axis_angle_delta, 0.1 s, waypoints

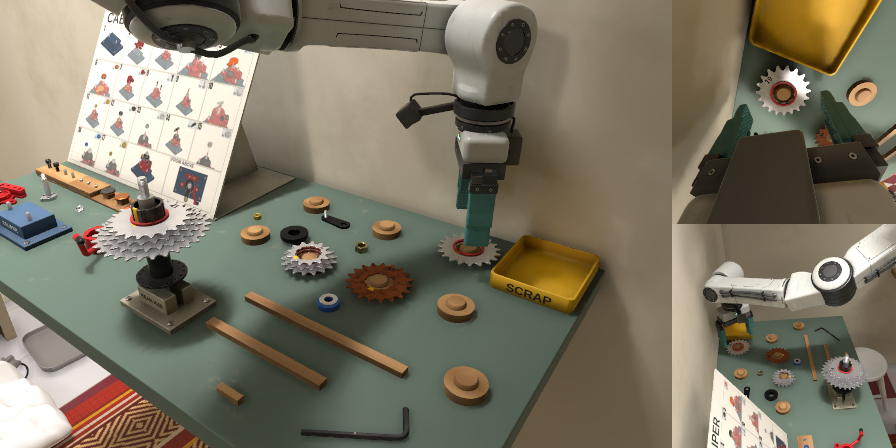R 917 9 60, -1 0 -100, -77 -64 1, 90. Base. Camera 363 -317 395, 60 63 -48, 71 -70 -2

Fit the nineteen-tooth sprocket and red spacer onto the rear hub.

position: 0.1 0.0 -0.2; rotation: 0.14 -0.61 0.78 0.9
base: 0.0 0.0 0.0
